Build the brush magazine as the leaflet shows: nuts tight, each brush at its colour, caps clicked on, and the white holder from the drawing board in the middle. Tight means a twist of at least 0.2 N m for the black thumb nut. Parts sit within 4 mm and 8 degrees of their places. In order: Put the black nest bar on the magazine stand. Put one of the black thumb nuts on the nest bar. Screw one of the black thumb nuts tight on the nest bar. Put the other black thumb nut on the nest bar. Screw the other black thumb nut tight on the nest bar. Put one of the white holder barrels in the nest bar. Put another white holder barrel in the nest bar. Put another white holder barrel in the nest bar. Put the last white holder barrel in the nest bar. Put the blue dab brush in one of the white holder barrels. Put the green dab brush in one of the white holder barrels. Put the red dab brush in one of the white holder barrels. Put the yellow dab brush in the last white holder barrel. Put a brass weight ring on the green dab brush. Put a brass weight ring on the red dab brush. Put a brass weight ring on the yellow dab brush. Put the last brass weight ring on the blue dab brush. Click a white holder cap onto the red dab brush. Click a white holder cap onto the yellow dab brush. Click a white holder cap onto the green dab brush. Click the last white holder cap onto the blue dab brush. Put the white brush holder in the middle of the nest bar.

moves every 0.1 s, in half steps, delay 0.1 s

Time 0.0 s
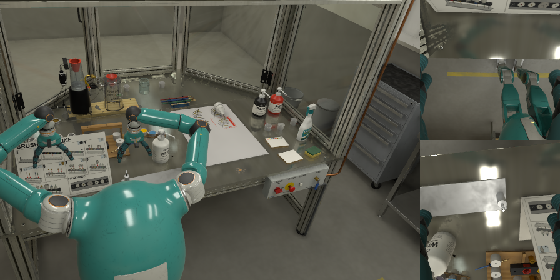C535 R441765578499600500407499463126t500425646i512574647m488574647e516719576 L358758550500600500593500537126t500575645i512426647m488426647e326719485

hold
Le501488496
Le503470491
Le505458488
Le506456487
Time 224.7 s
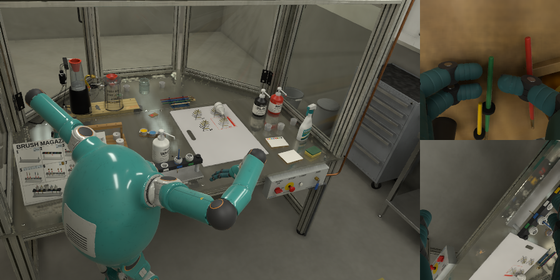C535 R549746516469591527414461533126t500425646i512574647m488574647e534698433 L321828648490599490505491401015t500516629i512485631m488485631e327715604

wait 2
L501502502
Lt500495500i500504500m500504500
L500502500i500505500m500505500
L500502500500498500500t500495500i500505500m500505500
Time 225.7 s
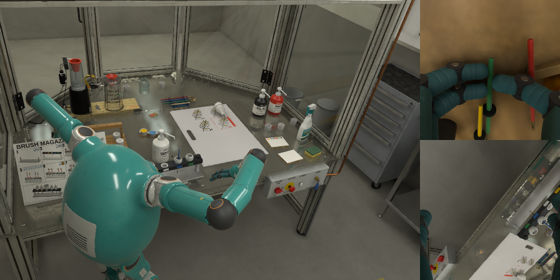C535 R549746516469591527414461533126t500425646i512574647m488574647e534698433 L321829648490599490505491401002t500510630i512491631m488491631e327715604

Lt500498498i500501498m500501498
Lt500496496i500503497m500502497
Lm500503498
Lt500495497i500504498m500504498
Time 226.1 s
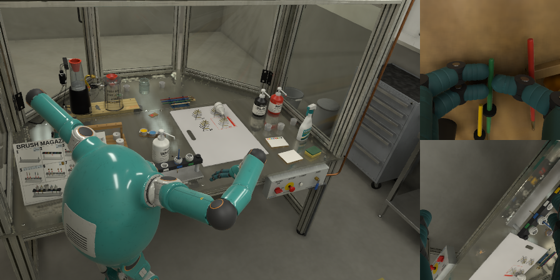C535 R548746516469591527414461533126t500425646i512574647m488574647e534698433 L321829648490599490505491401001t500510628i512492630m488492630e327715604

hold
hold
Lt500496499m500503499
L500498500
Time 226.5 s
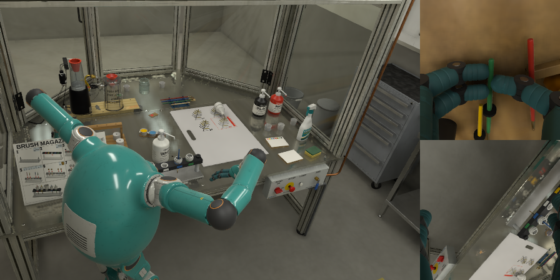C535 R548746516469591527414461533126t500425646i512574647m488574647e534698433 L321829648490599490505491401001t500510628i512492630m488492630e327715604

hold
L500500500
Lt500497498i500503499
Lt500499500i500501500m500501500
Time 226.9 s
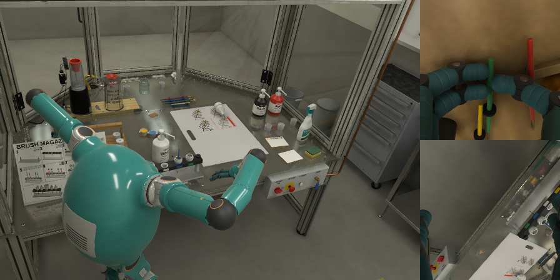C535 R548746516469591527414461533126t500425646i512574647m488574647e534698433 L321829648490599490506491401001t500510629i512492630m488492630e327715604

Lt500501500i500499500m500499500
Lt500502500i500498500m500498500
Lt500503499i500496499m500496499
Lt500504500i500496500m500495500
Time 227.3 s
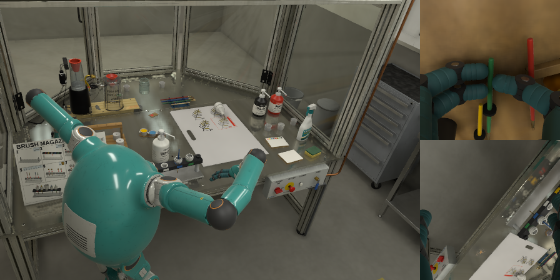C535 R549746516469591527414461533126t500425646i512574647m488574647e534698433 L321829648490599490505491401005t500512629i512490631m488490630e327715604

Lt500505500i500495500m500495500
hold
hold
Lm500499500
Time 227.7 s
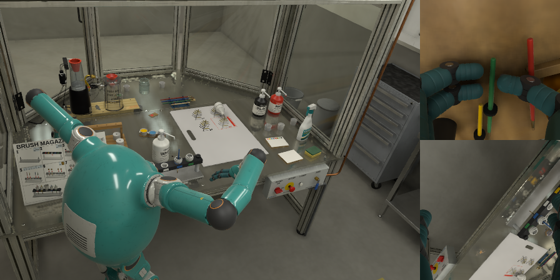C535 R548746516469591527414461533126t500425646i512574647m488574647e534698433 L321829648490599490505491401014t500516629i512485631m488485630e327715604

hold
hold
hold
L499500498
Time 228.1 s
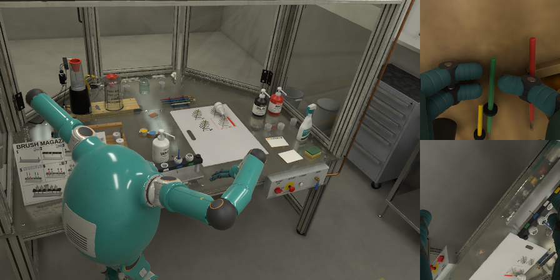C535 R548746516469591527414461533126t500425646i512574647m488574647e534698433 L321829648490599490505491401015t500517629i512485631m488485630e327715604

Lt500495500i500504500m500504500
Li500505500
Lt500495500i500505500m500505500
Lt500496500i500505500m500505500
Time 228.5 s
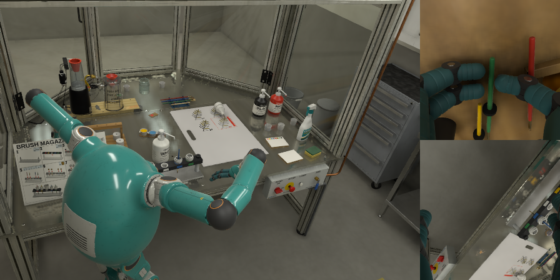C535 R548746516469591527414461533126t500425646i512574647m488574647e534698433 L321829648490599490506491401007t500513629i512488631m488488630e327715604

Lt500497500i500505500m500505500
Lt500497500i500505500m500505500
Lt500501500i500501500m500500499
Lt500499498i500501498m500501499
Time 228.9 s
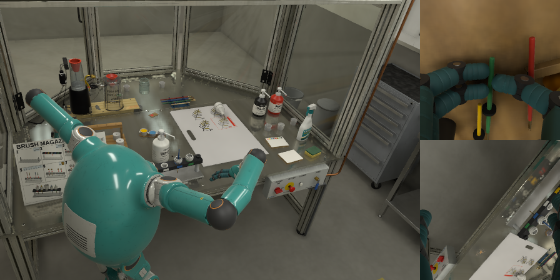C535 R549746516469591527414461533126t500425646i512574647m488574647e534698433 L321829648490599490505491401001t500511630i512492632m488492631e327715604

Lt500497497i500502497m500502498
Lt500495496i500503497m500503498
hold
Lt500496498i500503499m500503499
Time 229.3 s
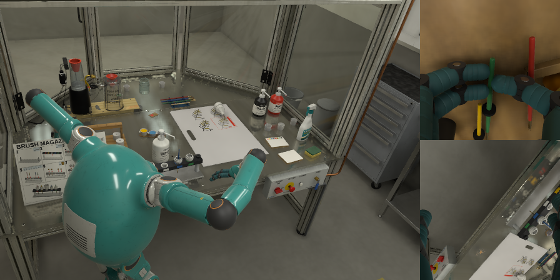C535 R548746516469591527414461533126t500425646i512574647m488574647e534698433 L321829648490599490505491401001t500510628i512492630m488492630e327715604

hold
hold
Lt500498499i500502499m500502499
Lt500500499i500500499m500500499
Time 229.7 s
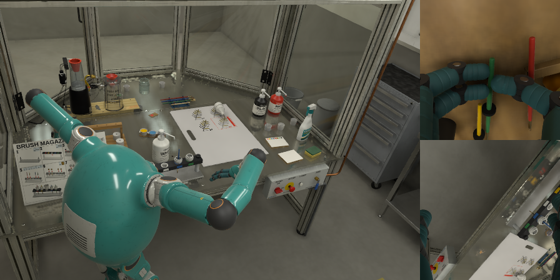C535 R548746516469591527414461533126t500425646i512574647m488574647e534698433 L321829648490599490505491401001t500510628i512492630m488492630e327715604

Lt500502500i500498500m500498500
Lt500503500i500497500m500497500
Lt500504500i500496500m500496500
Lt500505500i500495500m500495500
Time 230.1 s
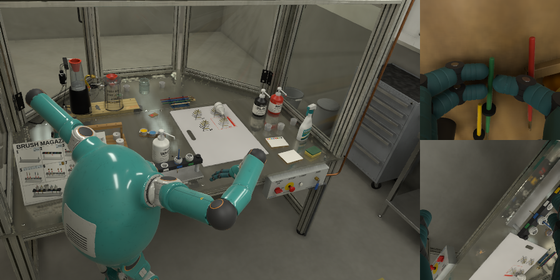C535 R548746516469591527414461533126t500425646i512574647m488574647e534698433 L321829648490599490505491401006t500513628i512489630m488489630e327715604

Lt500503501
Lt500502501i500497500m500497501
Lt500501501i500498500
hold
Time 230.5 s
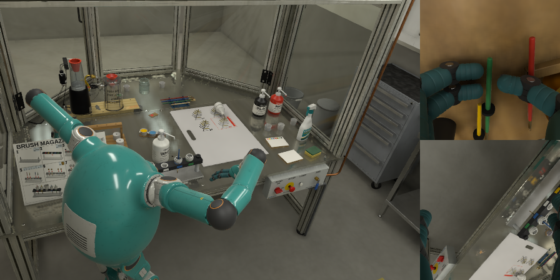C535 R548746516469591527414461533126t500425646i512574647m488574647e534698433 L321829648490599490505491401014t500516629i512485630m488486630e327715604

Lm500499500
hold
hold
L501500502
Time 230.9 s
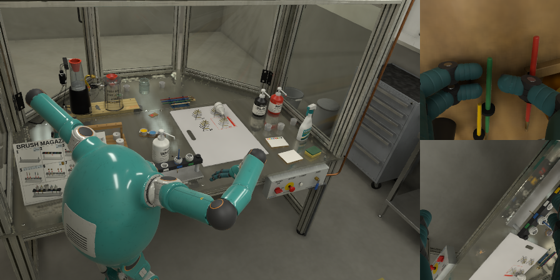C535 R549746516469591527414461533126t500425646i512574647m488574647e534698433 L321829648490599490505491401015t500516629i512485631m488485631e327715604

L501498504t500495500i500504500m500504500
Li500505500m500505500
Lt500495500i500505500m500505500
Lt500496500i500505500m500505500
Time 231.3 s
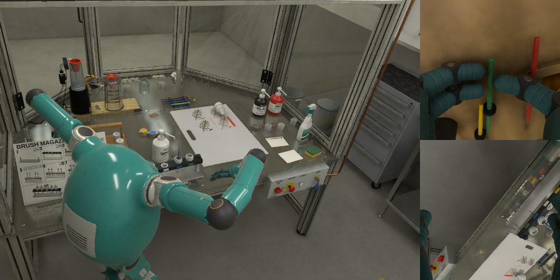C535 R549746516469591527414461533126t500425646i512574647m488574647e534698433 L321828648490599490505490401006t500512629i512489631m488489631e327715604

Lt500497500i500505500m500505500
Lt500497500i500505500m500505500
Lt500501500i500501500m500501500
Lt500499498i500501499m500501499
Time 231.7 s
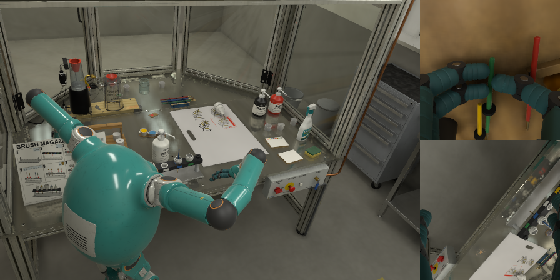C535 R549746516469591527414461533126t500425646i512574647m488574647e534698433 L321828648490599490505491401001t500510630i512492631m488493631e327715604

Lt500497497i500502498m500502498
Lt500495496i500503497
hold
Lt500495498i500504498m500503498
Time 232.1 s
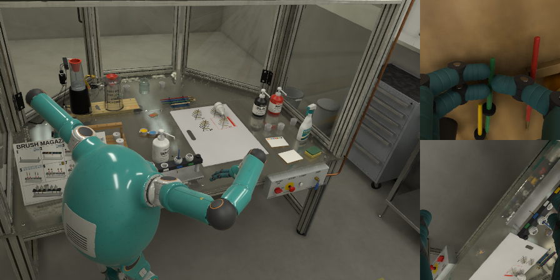C535 R548746516469591527414461533126t500425646i512574647m488574647e534698433 L321828648490599490505491401000t500509628i512492630m488493630e327715604

hold
Lt500496499
Lm500504498
hold
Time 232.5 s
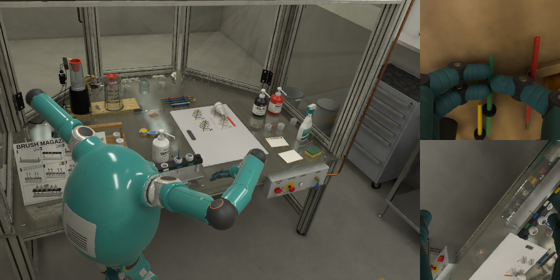C535 R548746516469591527414461533126t500425646i512574647m488574647e534698433 L321828648490599490506491401000t500509629i512493630m488493630e327715604

hold
L499492498
L500482494
L503466489
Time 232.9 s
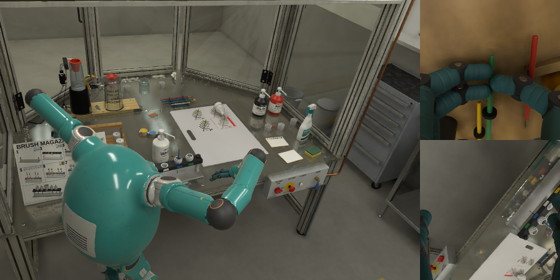C535 R549746516469591527414461533126t500425646i512574647m488574647e534698433 L321826648490599490505491401000t500509629i512493630m488493630e326714602

L508452485501500502500e482478462
L532448488501496504500e485478465
L560446491500492506500e490486474
L585448502501488508500
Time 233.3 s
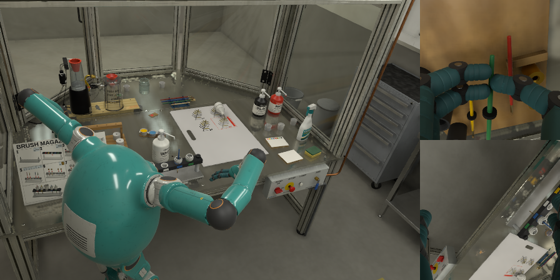C535 R548746516469591527414461533126t500425646i512574647m488574647e534698433 L328816645488599491509492401000t500509629i512493630m488493630e322710595

L594454504501486510500
L598454504503486510500
L600454504501486510500
L600454504501484510500
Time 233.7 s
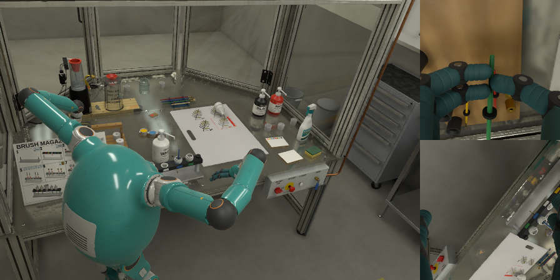C535 R548746516469591527414461533126t500425646i512574647m488574647e534698433 L349805646482598491520495402000t500509629i512493630m488493630e324710598

L598454504502484508500
L598454504502486508500
L598454504503486510500
L598454504503486510500
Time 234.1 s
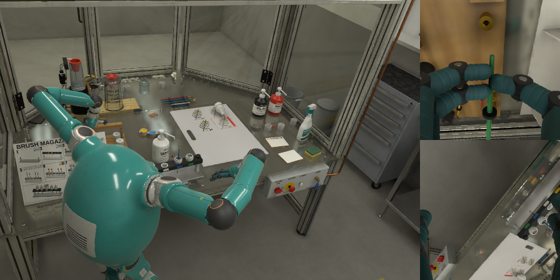C535 R548746516469591527414461533126t500425646i512574647m488574647e534698433 L368796647477597491529498404000t500509629i512493630m488493630e329711605

L598454504503486510500
L598454504503486510500e565498559
L598454504503486510500e575488556
L598454504505486509500t500495497i500503499e582484552
